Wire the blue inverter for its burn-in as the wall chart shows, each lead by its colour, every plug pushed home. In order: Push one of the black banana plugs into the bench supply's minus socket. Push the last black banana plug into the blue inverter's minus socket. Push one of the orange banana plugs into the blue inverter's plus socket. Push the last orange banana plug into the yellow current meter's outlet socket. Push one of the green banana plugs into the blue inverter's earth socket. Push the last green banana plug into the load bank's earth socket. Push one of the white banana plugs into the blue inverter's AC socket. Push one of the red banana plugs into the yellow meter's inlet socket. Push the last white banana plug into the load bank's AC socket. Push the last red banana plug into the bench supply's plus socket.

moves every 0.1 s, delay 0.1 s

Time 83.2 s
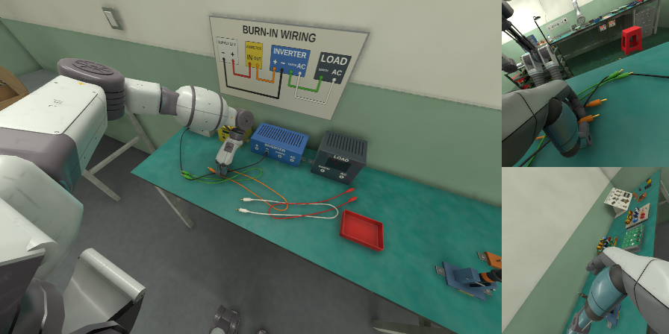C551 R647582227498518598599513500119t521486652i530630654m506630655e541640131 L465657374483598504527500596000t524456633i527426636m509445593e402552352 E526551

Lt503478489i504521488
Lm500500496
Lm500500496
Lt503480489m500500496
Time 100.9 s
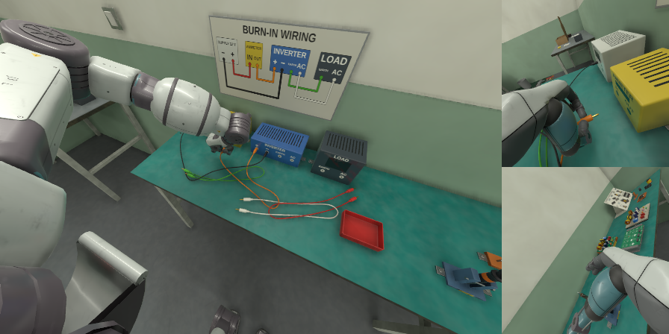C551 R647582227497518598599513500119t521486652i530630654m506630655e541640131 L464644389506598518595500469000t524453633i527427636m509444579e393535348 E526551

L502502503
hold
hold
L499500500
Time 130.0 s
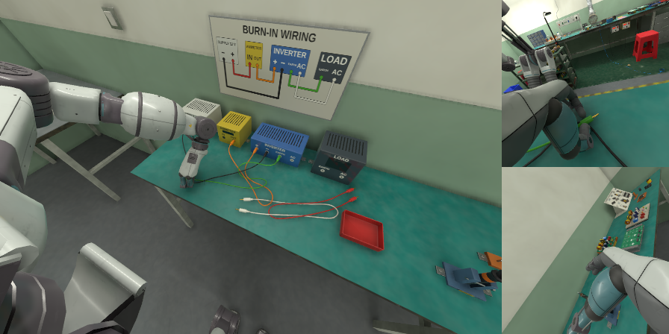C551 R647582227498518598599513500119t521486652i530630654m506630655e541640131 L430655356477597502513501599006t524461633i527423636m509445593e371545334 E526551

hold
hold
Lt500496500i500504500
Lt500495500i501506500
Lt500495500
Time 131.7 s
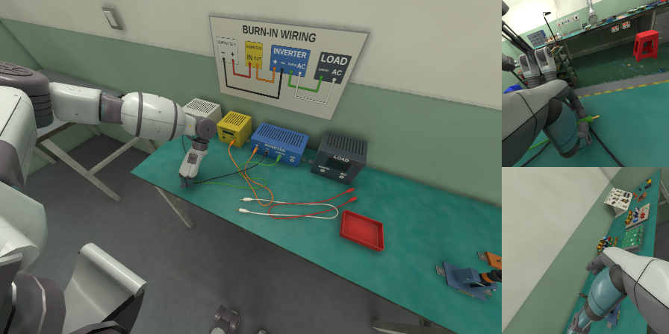C551 R647582227498518598599513500119t521486652i530630654m506630655e541640131 L430656356477597502513501599000t523455632i528430635m509446583e371546334 E526551

L502487499m500499497
L503486499
L503487500
L502490500
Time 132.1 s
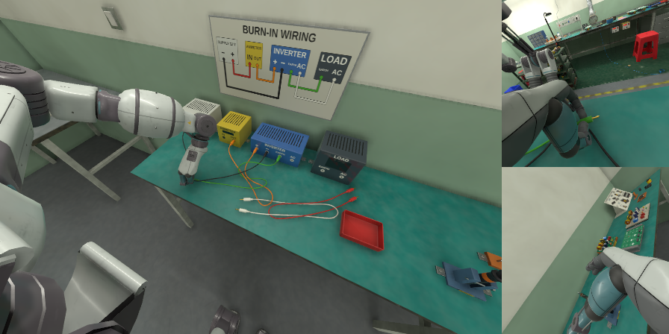C551 R647582227497518598599513500119t521486652i530630654m506630655e541640131 L431651356478597502513501599000t523455632i528430635m509445580e370544333 E526551

L501495500
hold
hold
L504496500500502500500
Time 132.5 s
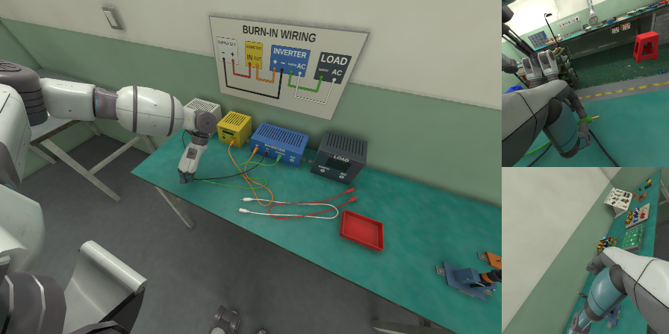C551 R647582227497518598599513500119t521486652i530630654m506630655e541640131 L432648356478597502513501599000t523455632i528430635m509445580e369544333 E526551

L510491499500505500500
L518486498500508500500
L524485497500511500500e517493513
L528485496500513500500e520492515
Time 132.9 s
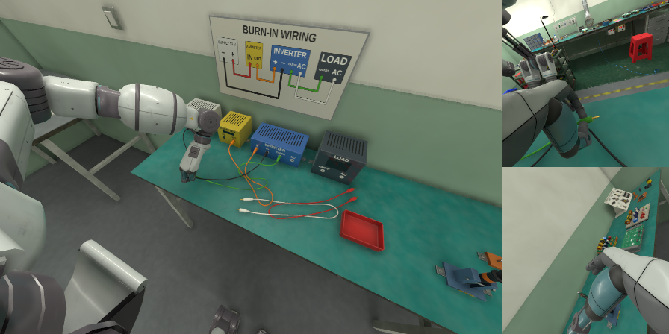C551 R647581227498518598599513500119t521486652i530630654m506630655e542640131 L435645356478597504519501598000t523455632i528430635m509445580e371543335 E526551

L531486496500513500500e523494516
L527489496499511500500e523496515
L521492497499508500500
L511497498500505500500t506479489m500499499
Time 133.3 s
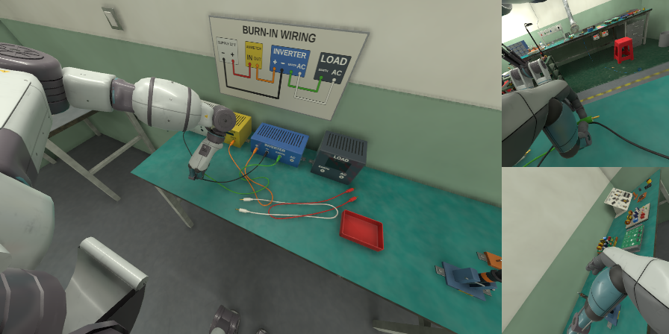C551 R647582227498518598599513500119t521486652i530630654m506630655e541641131 L446640355479597507535500594000t523455632i528430635m509445580e380540341 E526551

hold
L500500500
hold
hold
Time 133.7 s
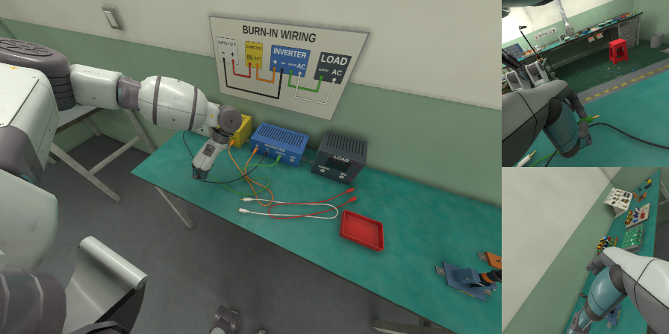C551 R647582227497518598599513500119t521486652i530630654m506630655e541640131 L450639354479597508540501591000t524455632i528430635m509444579e383540343 E526551

L508500499499503500500
L517500498499506499500
L527500497500510500500
L534500496500513500500
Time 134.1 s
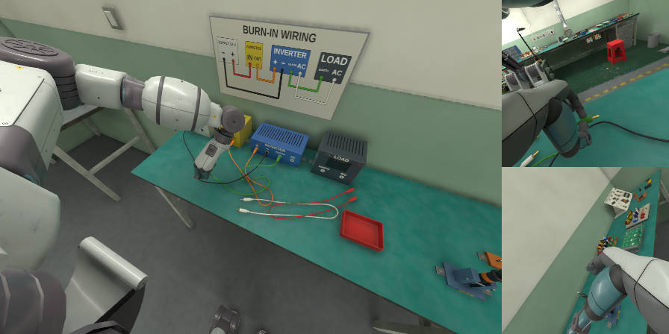C551 R648582227498518598599513500119t521486652i530630654m506630655e542641131 L454639354480598508544501590000t524455632i528430635m509444579e386540344 E526551

L542500494500516500500
L547500494500518499500e548498520
L549500493500519499500
L549499494500519499500
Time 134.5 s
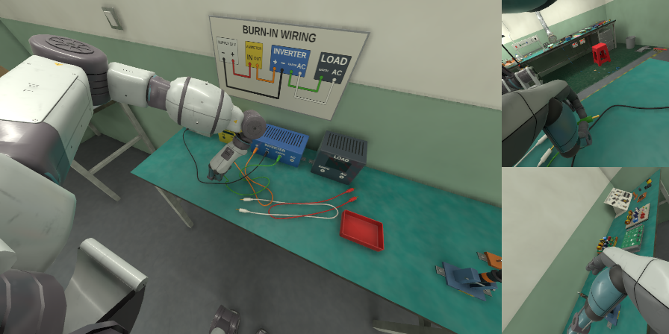C551 R647582227498518598599513500119t521486652i530630654m506630655e541640131 L470639352483598513563501578000t524455632i528430635m509444579e402540352 E526551

L549500493500519500500
L549500494500519500500e554501511
L550500494500519499500e554498509
L550500494500519499500
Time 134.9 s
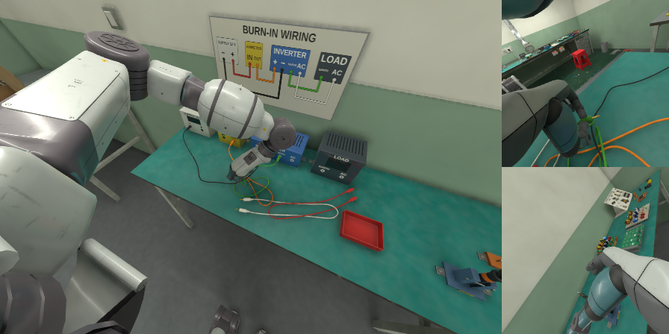C551 R648582227498518598599513500119t521486652i530630654m506630655e541641131 L491639350487598516582501558000t524455632i528430635m509444579e424541358 E526551

L549501493500519499500
L549499494500519499500e553490501
L548500494500519500500e558481498
L549499494500519500500e556484495
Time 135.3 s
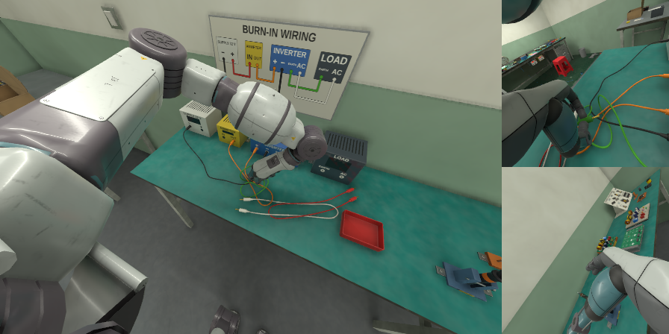C551 R647581227498518598599513500119t521486652i530630654m506630655e542640131 L512638347493598519594501533000t524455632i528430635m509444579e446539360 E526551

L549500494499519499500
L549500494499519499500
L549501495500519499500
L549501495500519499500
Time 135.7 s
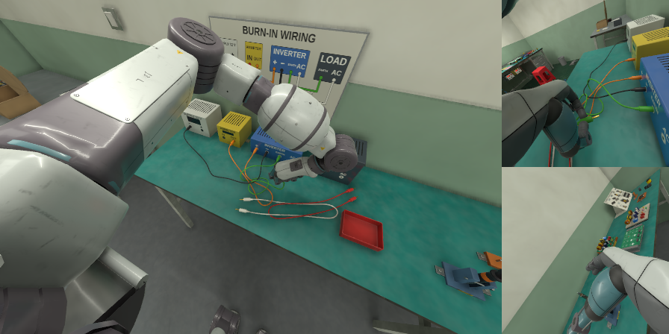C551 R648582227498518598599513500119t521486652i530630654m506630655e541641131 L533639345498598519600501506000t524455632i528430635m509444579e468536358 E526551

L548503494500519499500
L547506494500518499500e540500487
L541509495500516499500
L533511496500514499500
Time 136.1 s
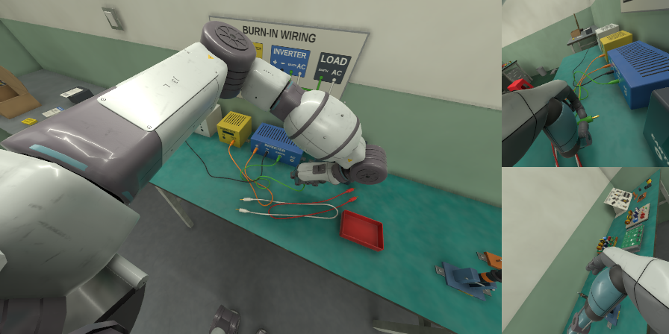C551 R647582227498518598599513500119t521486652i530630654m506630655e541641131 L553640343503598518598501479000t524455632i528430635m509444579e486536353 E526551

L525510498500509499500
L518509499501505499500
L511506499
L506503499
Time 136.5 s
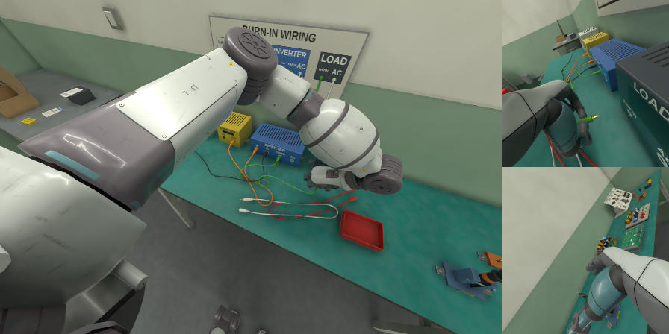C551 R647582227498518598599513500119t521486652i530630654m506630655e541640131 L564644342506598517594501466000t524455632i528430635m509444579e495539349 E526551

hold
hold
Lt507479488i504518489
hold
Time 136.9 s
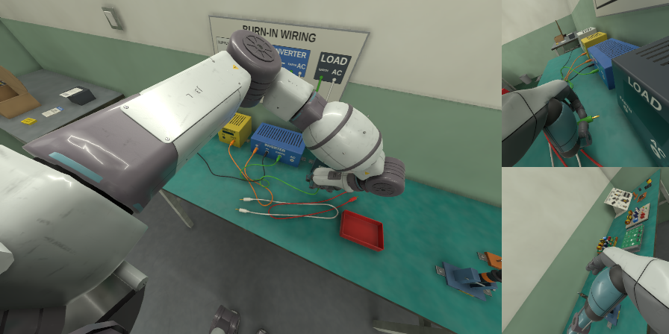C551 R647582227497518598599513500119t521486652i530630654m506630655e541640131 L567645342506598518594500465000t524455632i528430635m509444579e496539349 E526551

hold
hold
L502502505499499500500
L504505510
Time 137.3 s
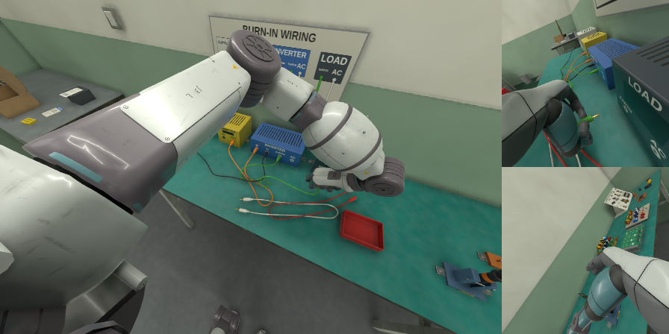C551 R647582227497518598599513500119t521486652i530630654m506630655e541640131 L567645342506598518594500465000t525455632i527430635m509444579e496539349 E526551

L507507516499499501500
L509507519498499501500
L510506520
L509504519499499500500
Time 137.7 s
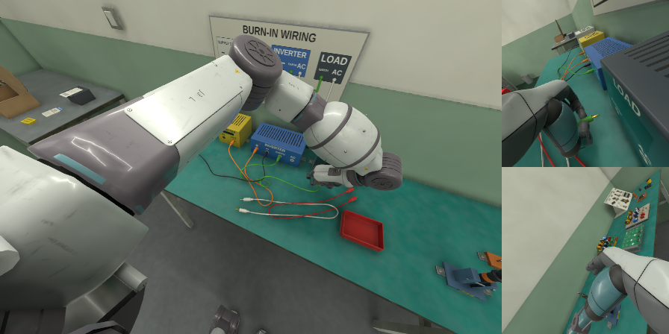C551 R647582227498518598599513500119t521486652i530630654m506630655e541640131 L569647348505599516594500466000t525455632i527430635m509444579e497542348 E526551

L507502514
L505500510
L503500507
L502500506
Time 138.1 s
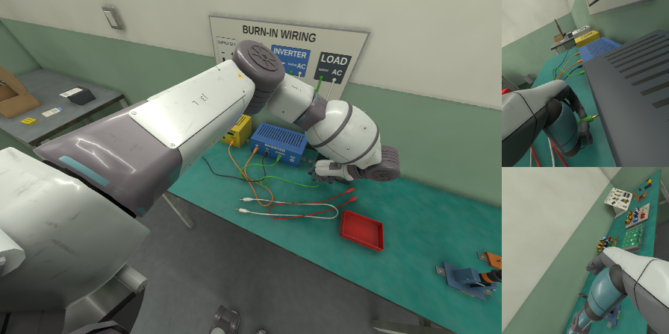C551 R647582227498518598599513500119t521486652i530630654m506630655e541640131 L572649354505599514595500467000t525455632i527430635m509444579e499543347 E526551

L502500505
L502500505
L502500504
L503500505501500500500
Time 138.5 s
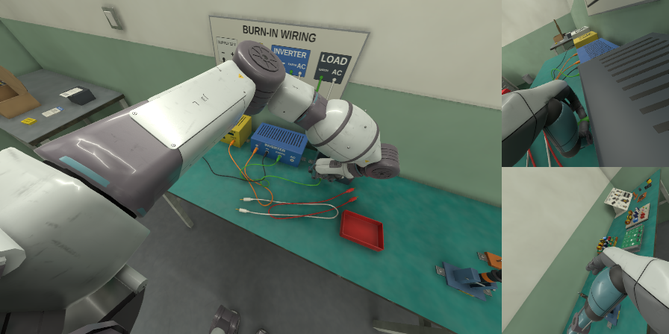C551 R647582227498518598599513500119t521486652i530630654m506630655e541640131 L573649356505599514594500467000t525455632i527430635m509444579e499543347 E526551

hold
hold
hold
L500500502
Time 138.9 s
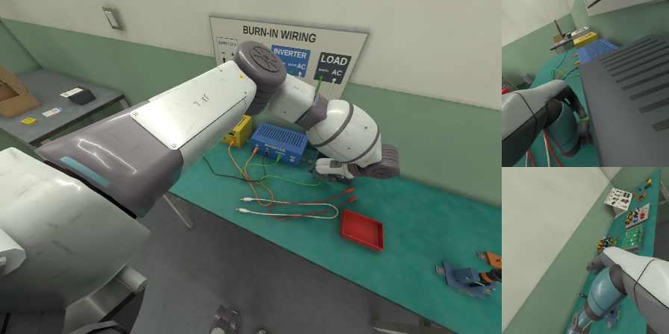C551 R648581227498518598599513500119t521486652i530630654m506630655e542641132 L573649356505599515594501467000t525455632i527430635m509444579e500543347 E526551

L499500499
L496500493
L493499486
L490496479501501500500
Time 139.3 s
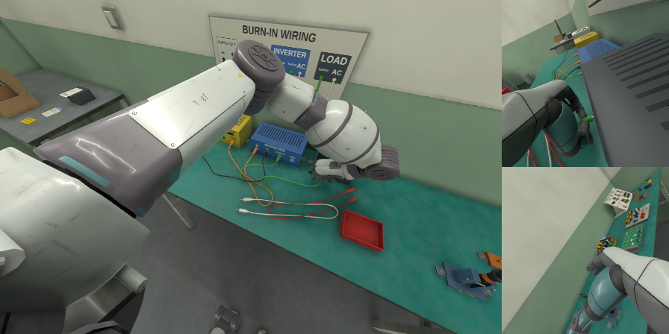C551 R647582227497518598599513500119t521486652i530630654m506630655e541640131 L572649354505599515594500467000t526455632i527430635m509444579e499543347 E526551

L489494476501502499500
L490493479501502499500
L493494485
L497496491500500500500
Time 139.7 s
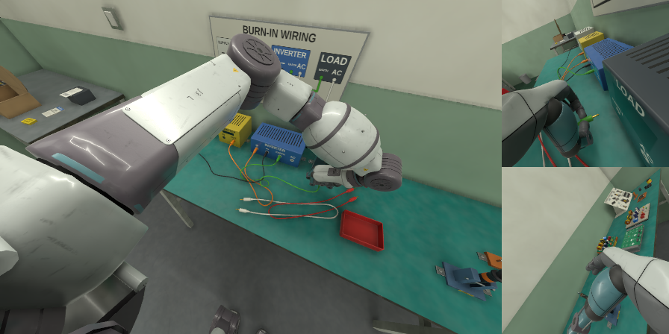C551 R647582227497518598599513500119t521486652i530630654m506630655e541641131 L568646345507598517594500465000t526455632i527430635m509444579e497541349 E526551

L499499495500500500500
hold
hold
hold
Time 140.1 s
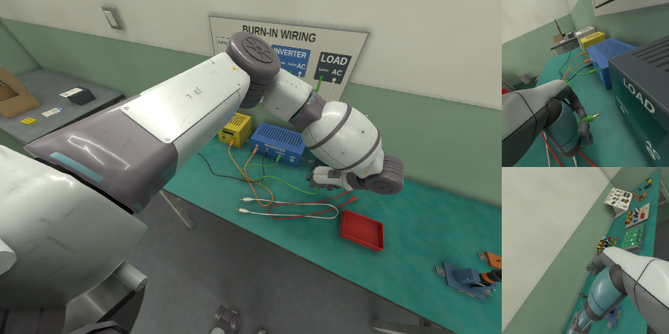C551 R647582227497518598599513500119t521486652i530630654m506630655e541640131 L567645343507598518594500465000t526455632i527430635m509444579e496540349 E526551

hold
L500499500
hold
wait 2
L502503504500501500500
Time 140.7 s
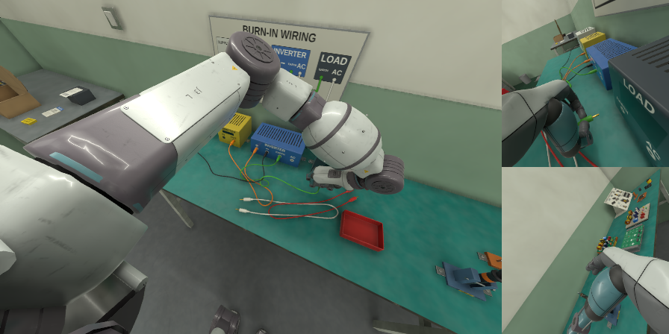C551 R647582227497518598599513500119t521486652i530630654m506630655e541640131 L567645343507598517594500465000t526455632i527430635m509444579e496540349 E526551

L503505509499503501500
L506506514499504501500
L507506517499505500500t504479488i504518489
L508505517500504500500
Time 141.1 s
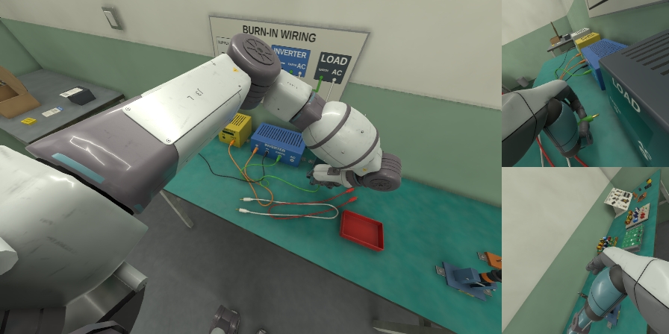C551 R647582227498518598599513500119t521486652i530630654m506630655e541640131 L569647348506599516592500461000t526455632i527430635m509444579e496541349 E526551

L507503516500503500500
L506501512
L504500509
L504500506
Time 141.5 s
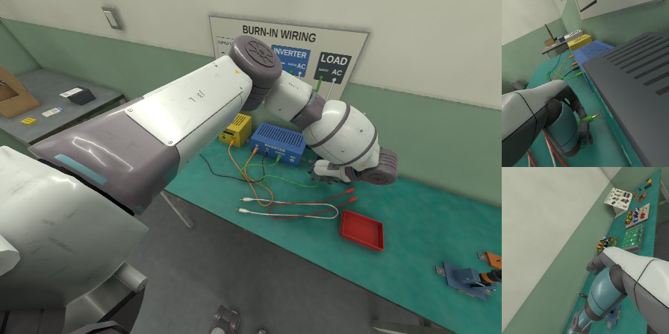C551 R647582227498518598599513500119t521486652i530630654m506630655e541640131 L572648354507599515590500457000t525455632i527430635m509444579e497541348 E526551

L503500506
L502500505
L502500505
L502500504
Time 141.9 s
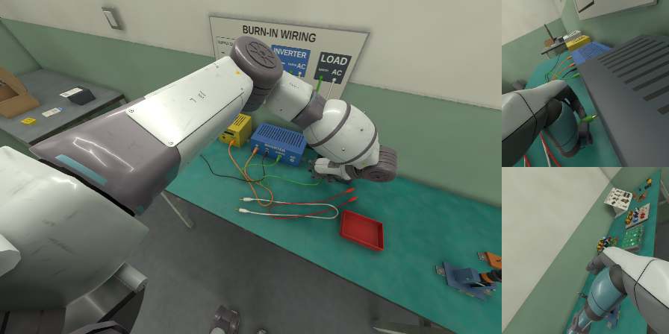C551 R647582227498518598599513500119t521486652i530630654m506630655e541640131 L573648356507599515591500457000t525455632i527430635m509444579e498542348 E526551

L502500503
hold
hold
L501500501
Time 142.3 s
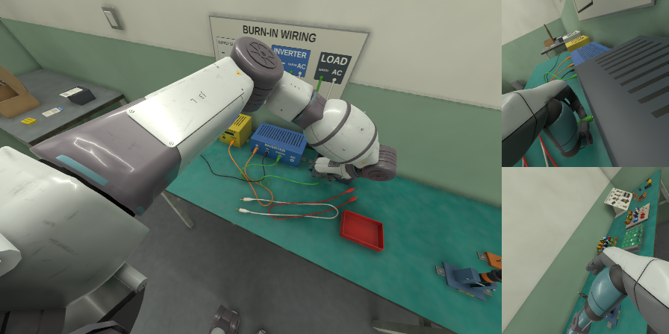C551 R647582227498518598599513500119t521486652i530630654m506630655e541640131 L573648357507599515591500458000t525455632i527430635m509444579e498542348 E526551

L502500503
L502500504e503497499
L504499505
L505499506
L505500505
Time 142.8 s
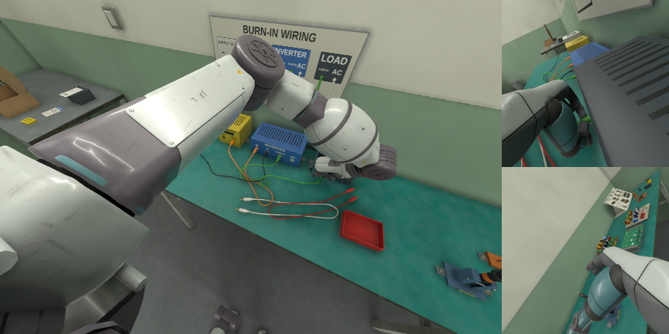C551 R647581227498518598599513500119t521486652i530630654m506630655e542640131 L574648358507599515591500458000t525455632i527430635m509444579e499541348 E526551

L505500505
L506500506
L507500507
L507500507
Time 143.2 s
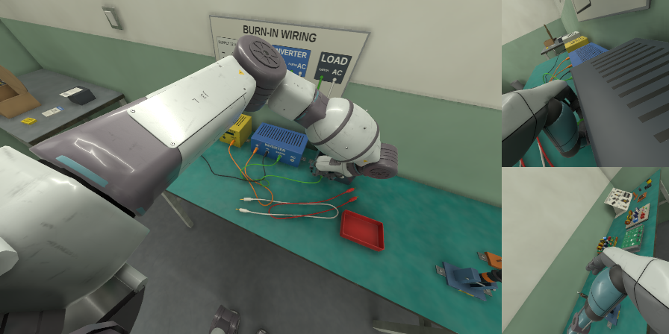C551 R648581227498518598599513500119t521486652i530630654m506630655e542640131 L575648359507599515591500458000t524454632i527429635m509444579e500541348 E526551

L507500508t503481489i505521487
hold
hold
L505500505
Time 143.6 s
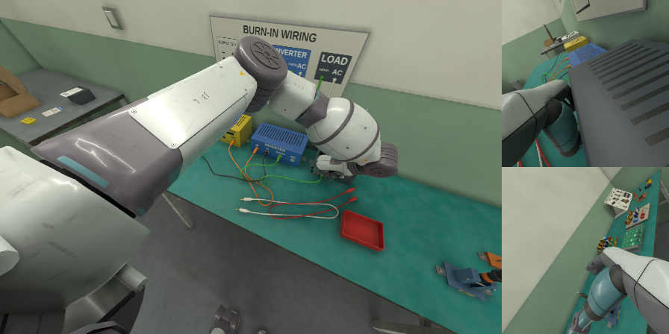C551 R648581227498518598599513500119t521486652i530630654m506630655e542640131 L576648360507599516591500458000t524454632i527429635m509444579e500542347 E526551

L504500505
L501500502
L499500498t503486492i504516491
L499500497t500495498i501506498
Lt499500500i500500501
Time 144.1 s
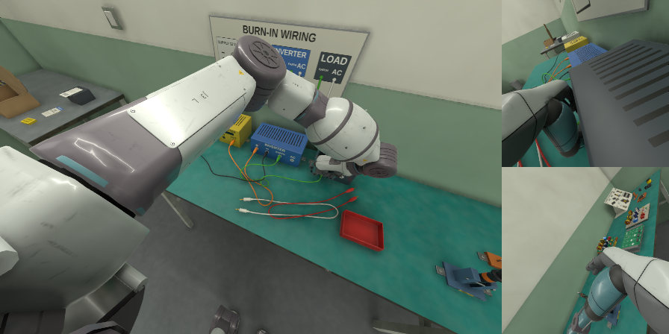C551 R647581227498518598599513500119t521486652i530630654m506630655e542640131 L575648360507598516591500458000t524454632i527429635m509444579e499541347 E526551

Lt499500500i500499500
Lt499500499
Lt499501499i500499499
Lt500503499i500498499
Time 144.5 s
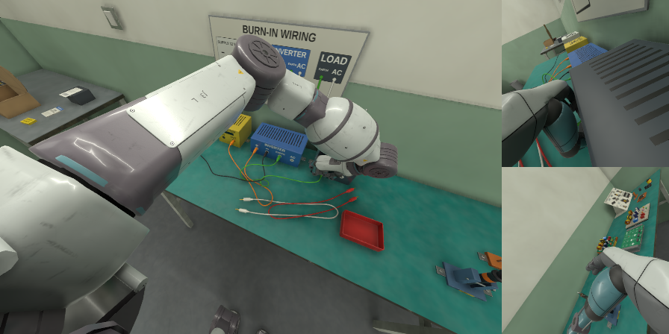C551 R647581227498518598599513500119t521486652i530630654m506630655e541640131 L575648359507599515591500458000t524456633i527427636m509444579e499541347 E526551

Lt500503499i500498499
Lt500502500i500498499
L500500500i500499500
Lm500501504
Lt500500501m500502509
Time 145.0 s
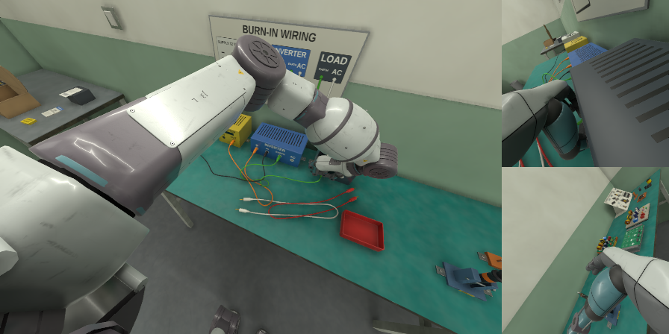C551 R647581227498518598599513500119t521486652i530630654m506630655e541640131 L575648359507599515591500457004t524459632i527425635m509444579e499541347 E526551

L500499500m500502509
L499493498m500501509
L498486496500499500500m500500506
L496483491500496500500
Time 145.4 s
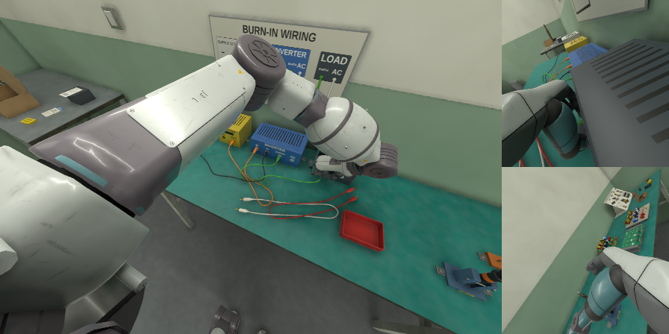C551 R647581227497518598599513500119t521486652i530630654m506630655e541640131 L574647358507599515591500457003t524459633i527424635m509446588e499540347 E526551

L493484487500492500500t501501500
L489486484500486500500
L486489482499481500500t500502500i499498500m500500501
L481492483499478501500
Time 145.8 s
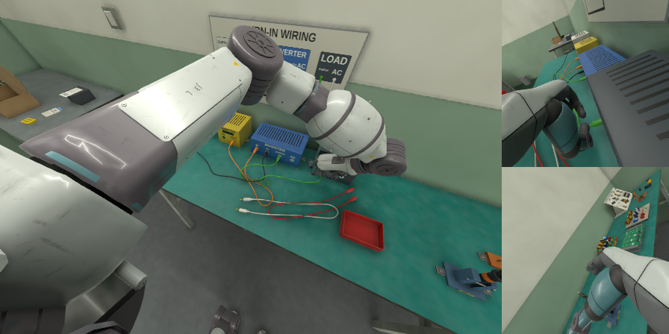C551 R647581227497518598599513500119t521486652i530630654m506630655e541640131 L572641355506598516594500465004t524459633i527424635m509446592e497537349 E526551

L476495486499476501500i500499500
L472496489500475500500
L470498491500475500500
L470499493499475501500e476504509
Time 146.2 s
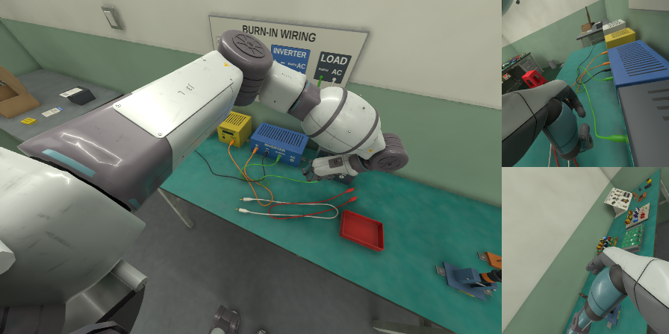C551 R647581227497518598599513500119t521486652i530630654m506630655e541640131 L562638347500598518600499501006t524461633i526423635m509446593e491540351 E526551

L470500493499476501500
L470500494499476501500e473500509
L470501494499475500500e475491508
L470500495499475500500e473489508
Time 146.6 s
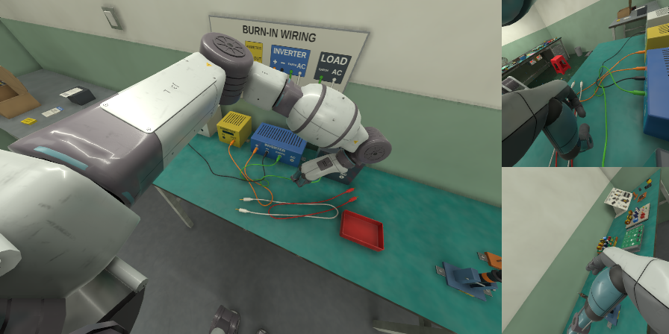C551 R647582227497518598599513500119t521486652i530630654m506630655e541640131 L549637344494598517594500535006t524461633i527423635m509446593e481541355 E526551

L470499494499475500500e468496508
L469500494499475500500e461503509
L469500495499475500500e459502508
L469501495499476500500
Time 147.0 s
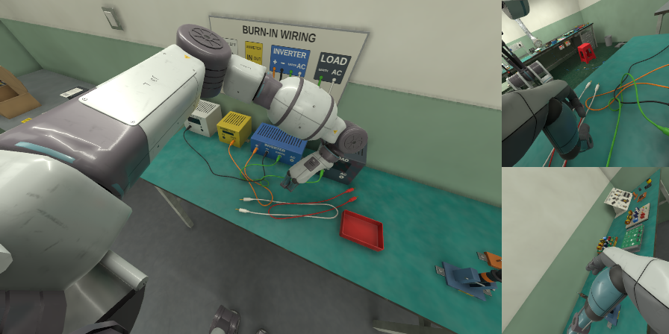C551 R647582227497518598599513500119t521486652i530630654m506630655e541640131 L537637342489598514576499565006t524461633i527423635m509446593e468538358 E526551

L470499495499476500500
L470501494499475500500e452511503
L470504494499475500500e450513501
L470508494499476500500
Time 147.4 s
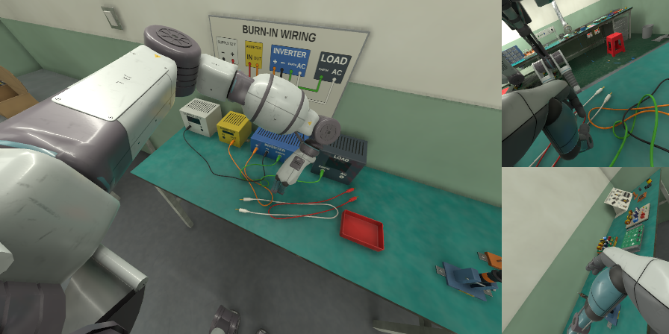C551 R647582227497518598599513500119t521486652i530630654m506630655e541640131 L524637339485598509549499587006t524461633i527423635m509446593e449540360 E526551

L471510494499476500500
L473513493499476500500
L475514493500477500500
L479515494500479500500
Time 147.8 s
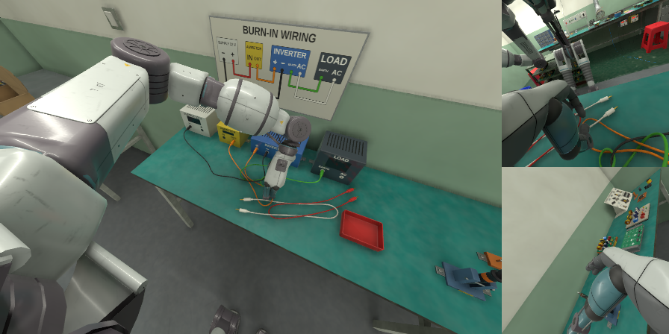C551 R648582227497518598599513500119t521486652i530630654m506630655e541641131 L512641336483598503515500599006t524461633i527423635m509446593e430544359 E526551

L483514496500483499500
L485515495499489499500
L487514496499494500500
L491510497
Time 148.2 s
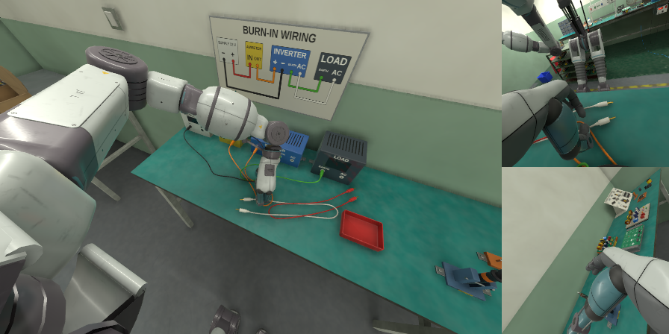C551 R648582227497518598599513500119t521486652i530630654m506630655e541641131 L505648333483599499491500600006t524461633i527423635m509446593e416548356 E526551

L496506498
hold
hold
hold
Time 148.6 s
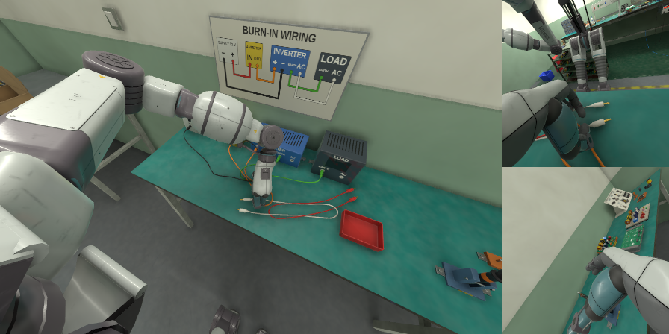C551 R648582227497518598599513500119t521486652i530630654m506630655e541641131 L502651332483598498488500599006t524461633i527423635m509446593e414549356 E526551

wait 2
L495501501500500498500
L491503501501500497500
L488507501501500496500e484499496
L488509501500500496500
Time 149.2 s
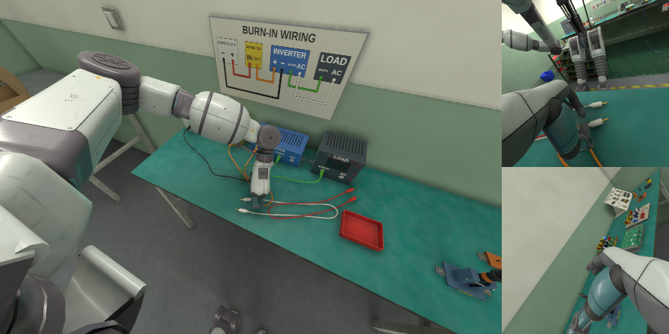C551 R647582227497518598599513500119t521486652i530630654m506630655e541641131 L500651333485599498489500599006t524461633i527423635m509446593e411549355 E526551

L491509501500500497500
L495509501
L499507500
L500505500
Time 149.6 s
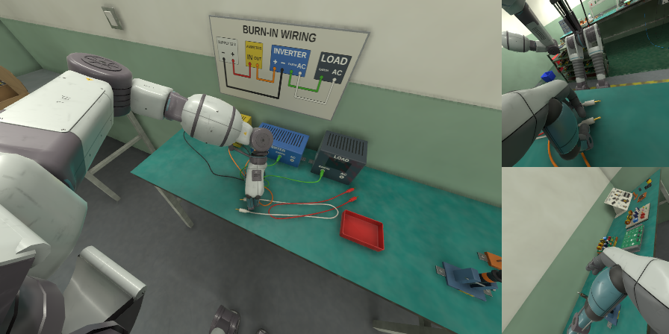C551 R647581227498518598599513500119t521486652i530630654m506630655e542640131 L497655333489599499489500599006t524461633i527423635m509446593e407550353 E526551

hold
hold
hold
Lt500496500i500503500
Lt500495500i500505500
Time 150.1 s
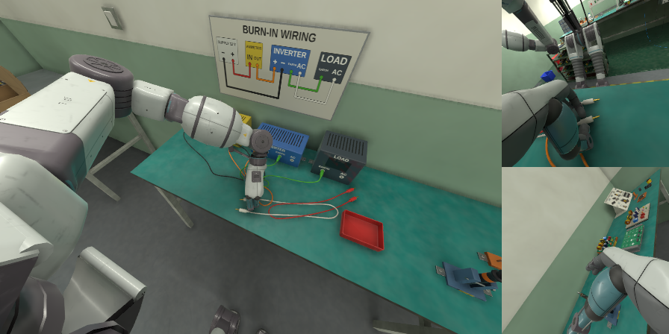C551 R647581227497518598599513500119t521486652i530630654m506630655e541640131 L497656333489599499489500599006t524461633i527423635m509446593e407551353 E526551

hold
Lt500497500i500505500
Lt500498500i500505500
Lt501499499i501503498
